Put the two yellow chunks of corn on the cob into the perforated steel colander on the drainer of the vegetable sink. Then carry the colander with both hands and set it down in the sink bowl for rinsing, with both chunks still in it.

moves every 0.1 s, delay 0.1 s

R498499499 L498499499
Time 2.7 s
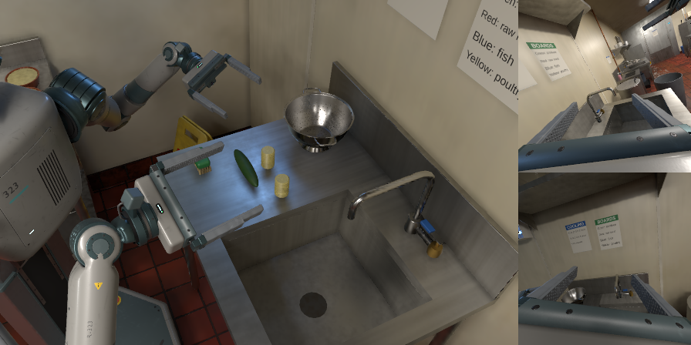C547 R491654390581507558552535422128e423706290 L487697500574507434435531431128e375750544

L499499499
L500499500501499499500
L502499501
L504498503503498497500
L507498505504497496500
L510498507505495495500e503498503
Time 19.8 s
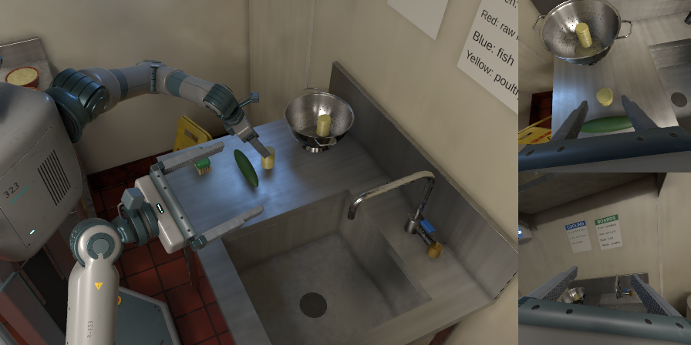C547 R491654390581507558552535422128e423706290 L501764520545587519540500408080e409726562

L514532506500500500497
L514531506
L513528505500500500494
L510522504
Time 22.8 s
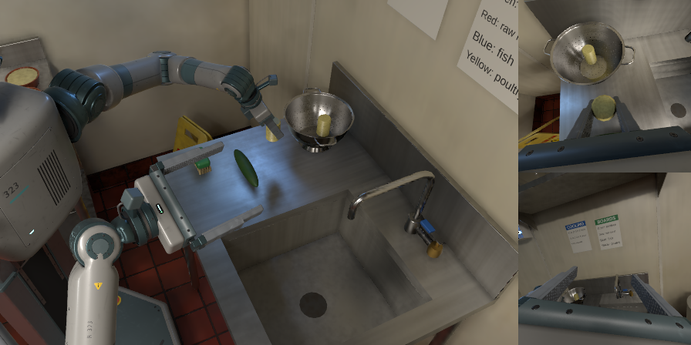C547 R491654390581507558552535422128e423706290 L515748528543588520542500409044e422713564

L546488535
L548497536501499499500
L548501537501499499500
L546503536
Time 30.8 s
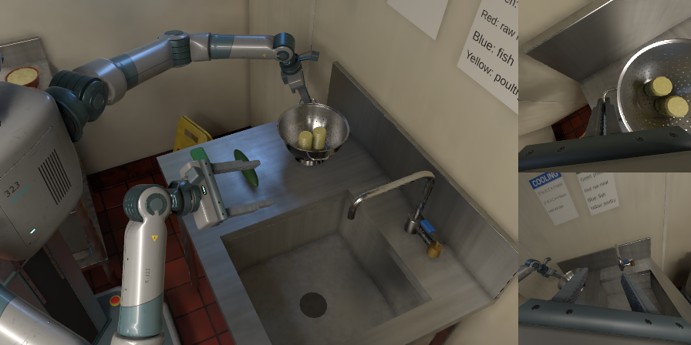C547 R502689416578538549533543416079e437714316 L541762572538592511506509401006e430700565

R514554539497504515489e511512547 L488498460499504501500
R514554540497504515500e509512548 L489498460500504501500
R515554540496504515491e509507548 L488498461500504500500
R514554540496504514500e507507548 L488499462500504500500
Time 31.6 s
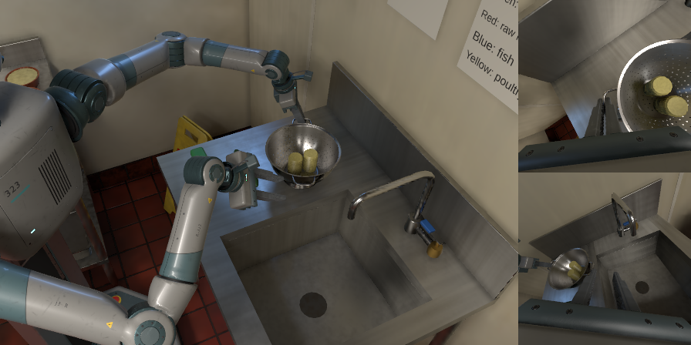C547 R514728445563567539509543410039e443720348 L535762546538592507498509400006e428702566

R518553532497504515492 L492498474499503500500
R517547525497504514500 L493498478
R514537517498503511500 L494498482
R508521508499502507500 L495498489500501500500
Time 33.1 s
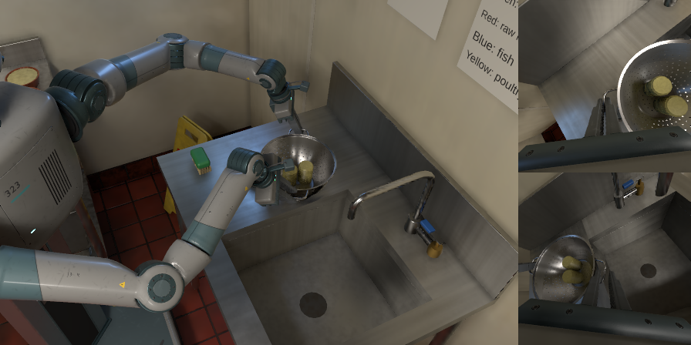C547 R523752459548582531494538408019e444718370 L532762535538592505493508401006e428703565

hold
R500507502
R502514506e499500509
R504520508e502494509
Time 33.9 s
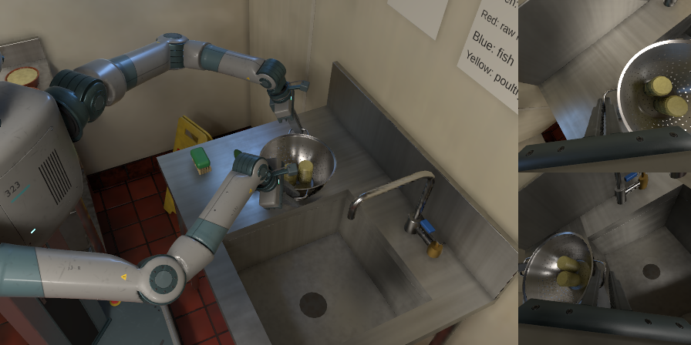C547 R526761462548582531494538408019e445716372 L532762535538592505493508401006e428703565

R501503501
hold
R498498499500500500481
hold
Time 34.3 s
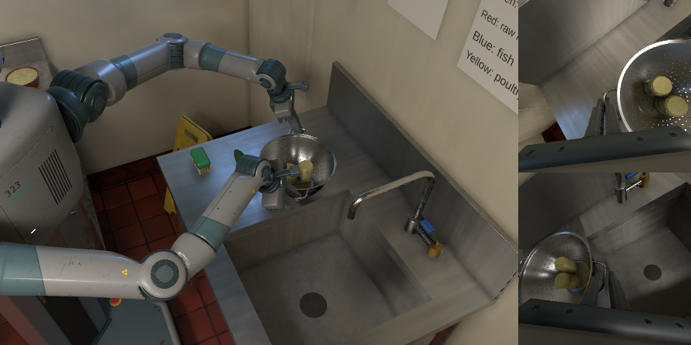C547 R527762463547582531494538408019e446713372 L532762535538592505493508401006e428703565

hold
hold
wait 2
R499492497 L499490499
R499483493 L500482495
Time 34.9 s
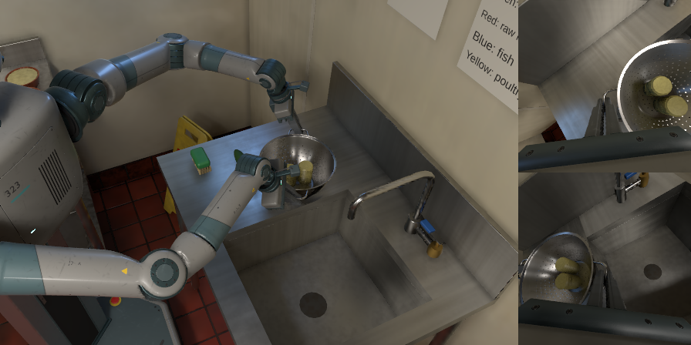C547 R527762463547583530493538408007e446713373 L532762535538592505493508401006e428703565

R500475483500500499500 L503473485500501500500
R501472472500501499500 L505471474500502500500
R502477460500502499500 L509475462500503500500
R504483452499503499500 L512482453500504500500
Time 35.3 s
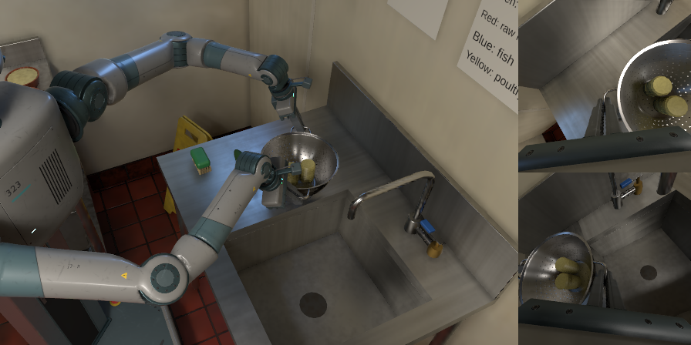C547 R527755458548583530491538408007e447711368 L534755529538592505492508401006e431701565

R505492446499503500500 L516490447500505500500
R507499442499504500500 L518496444500506499500
R507506442499504500500 L519503443501506499500
R508512442498504500500 L520510443501506499500
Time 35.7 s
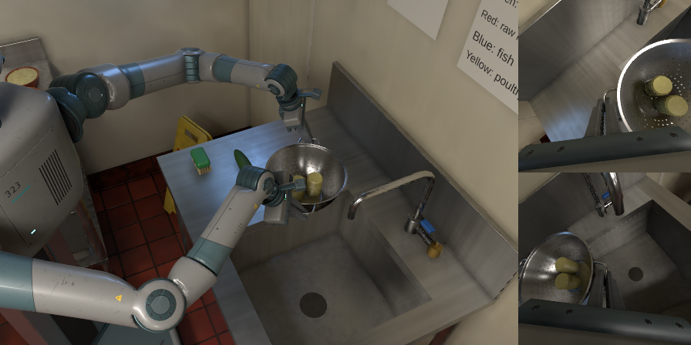C547 R530753440549583527487538408007e448711355 L540753511538592503487509401006e443709556

R508519445498504500500 L521518446501506499500
R509526449498505500500 L521525450501506500500
R509534454498505500500 L521532455501506500500e523528458
R510539458498505500500 L521537459501506499500e519528459
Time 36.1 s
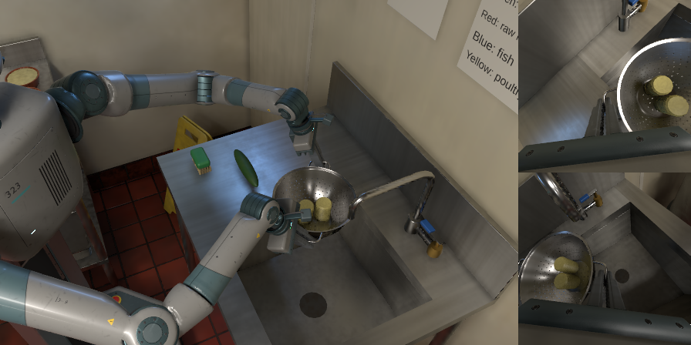C547 R534762420551583522480536409007e444715341 L548762491538592502481510402006e456722538

R509543463497504500500 L520541463501506499500
R509546466497504500500 L520544466502506499500
R509548470498504500500 L520546470502506499500
R508550473498504500500 L519549472502506500500
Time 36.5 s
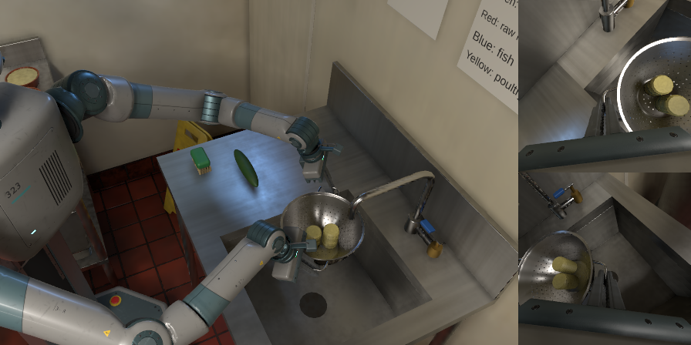C547 R538778409551584517475533409007e441721339 L556777479539592501475512404006e460730526

R507551476498505500500 L519550474501506500500
R506551478498505499500 L519550476501507500500
R505550481498506499500 L519549478501507499500
R503549483498506499500 L518547480501508499500
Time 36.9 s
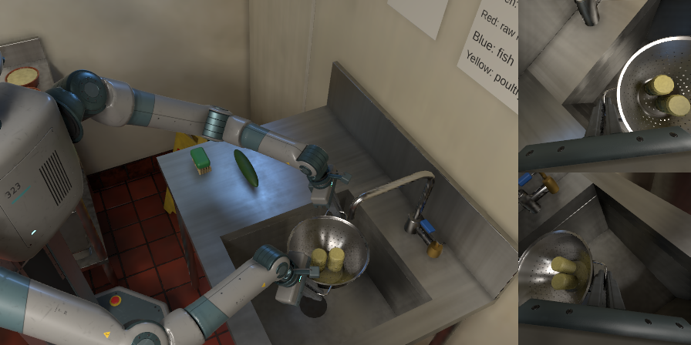C547 R541794402551585513470532410007e439726341 L562793471539592499470512405006e462735517

R502544486499506500500 L515543483501507499500
R500538489499505500500 L513537486501507500500
R499531492499504500500 L509530489501506500500
R498527494 L507526491
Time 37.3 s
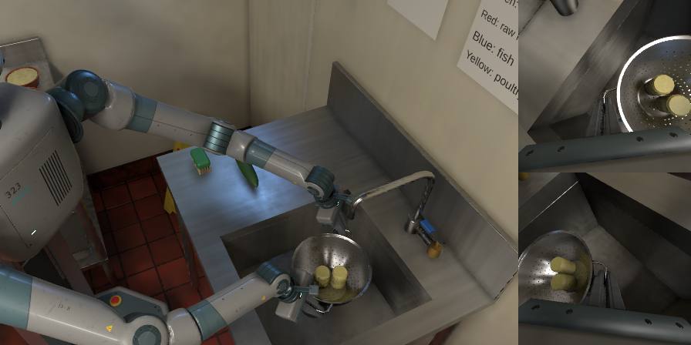C547 R542810398552585508463531412006e437731347 L568809466539592497464513408006e465738507

R498523495499502499500 L504522494500504499500
R498519496 L503518495
R498516497500501500500 L501515497
R498512498 L501512498501502500500
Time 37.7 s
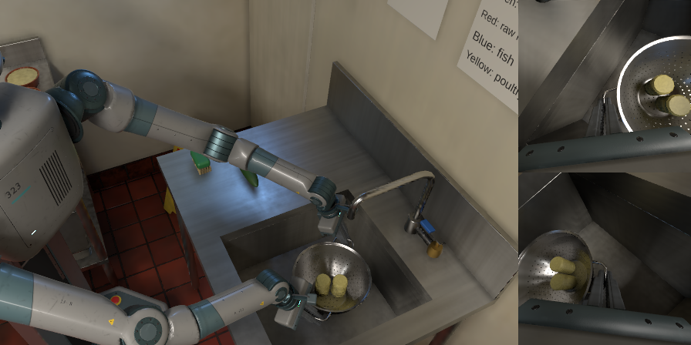C547 R542818397553585506461530413006e435734353 L570817463540592496461513409006e466740501

R498510499 L500510499
R498508498 L499508499
R498505499 L498505500
hold
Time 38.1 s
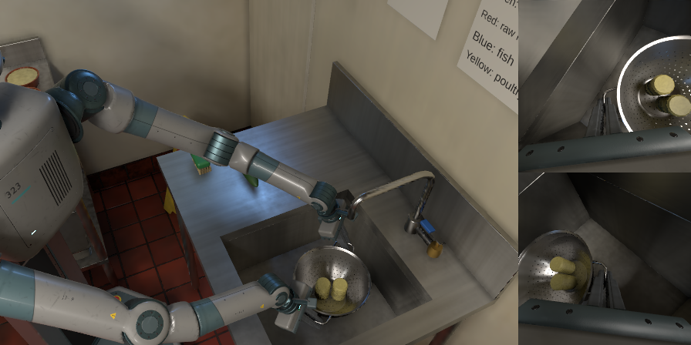C547 R543822396552585506461531413006e435734357 L571822463540592497461514409006e467741497

L497501500500502500500
hold
hold
R497502499500500500512 L498501500500502500513
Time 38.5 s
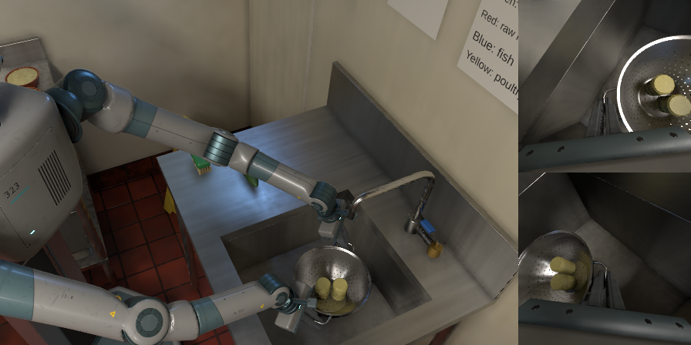C547 R543822396552585506461531413006e436734358 L571822463540592496461513409006e467740497

hold
L498500499
hold
hold
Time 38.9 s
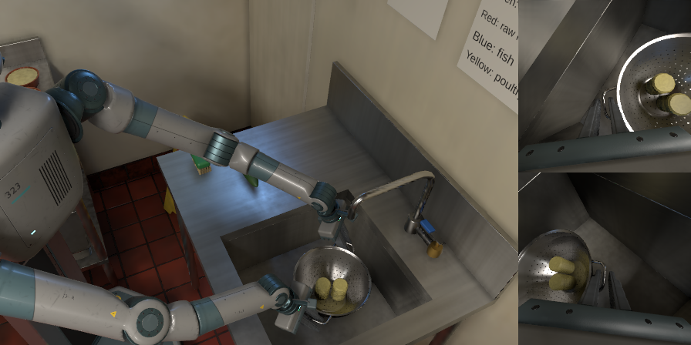C547 R543823396552585506461530413018e435734358 L571822463539592496459513410019e467741497

R493492499 L495491500
R489484499 L492483500
R486475498 L489475501e495500513
R486469499500500500509 L488469500500500500508
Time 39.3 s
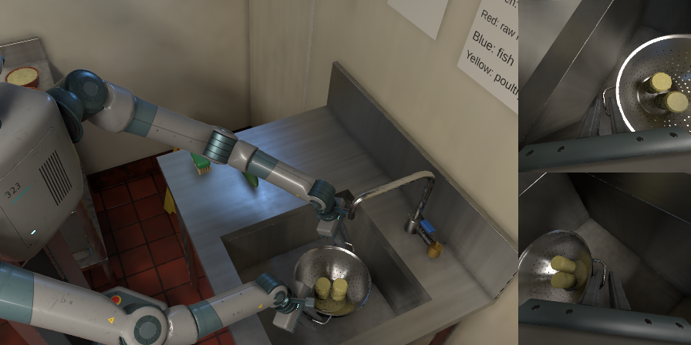C547 R541820396552585506461530413018e435735354 L570819463540592496459514410019e466741499

R490459501 L489461501
R496450504500500500518 L491452502500500500518
R500441507 L491444503
R502438509500500500521 L490440503500500500521
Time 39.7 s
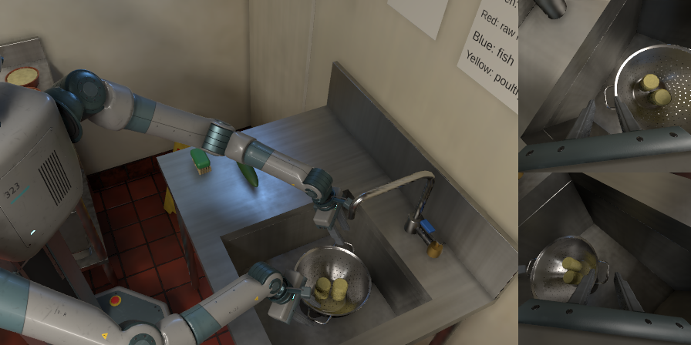C547 R538806397553585506461530413045e434734344 L566806464540592496459514410045e464739506

R502437510 L487439504
R503437512500499500514 L486439504500500500514
R503443511 L487446503
R502453510 L489455503e505488508
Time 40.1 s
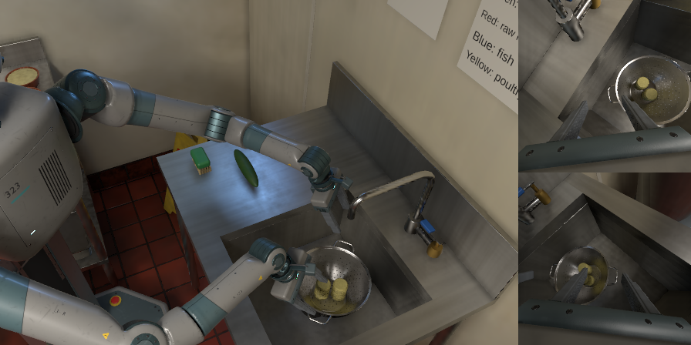C547 R539785401553585506461530413081e439726340 L562785465540591496459514410080e465733515

R501470506 L493471502
R500484502 L496485500
hold
hold
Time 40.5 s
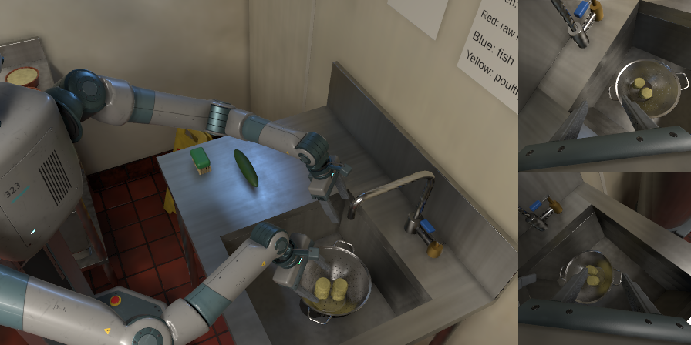C547 R540775403552585506461530413081e442720341 L561776466540592496459514410080e466730518

hold
L498499500
hold
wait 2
L499499499
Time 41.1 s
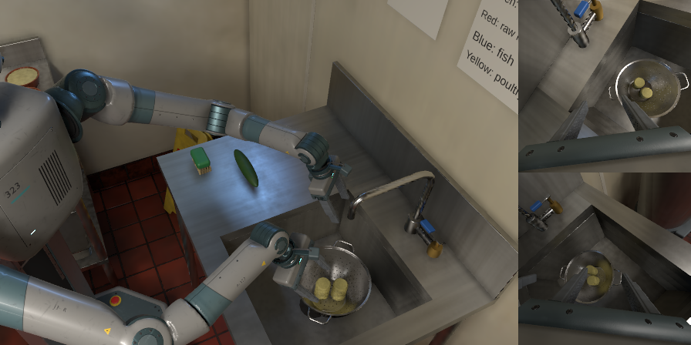C547 R540775403552585506461530413081e442720341 L560776466540592496459514410080e466730518

hold
hold
hold
hold
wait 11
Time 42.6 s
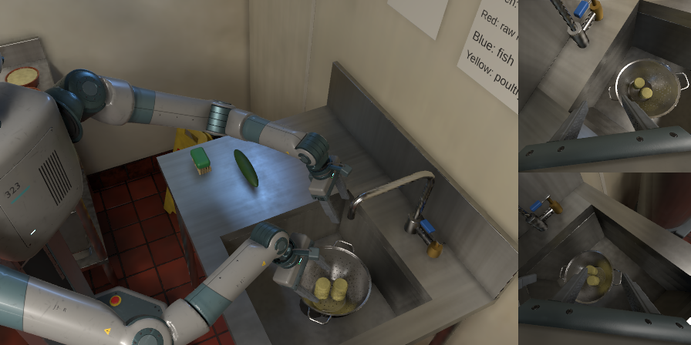C547 R540775403552585506461530413081e442720341 L561776466540592496459514410080e466730518

done
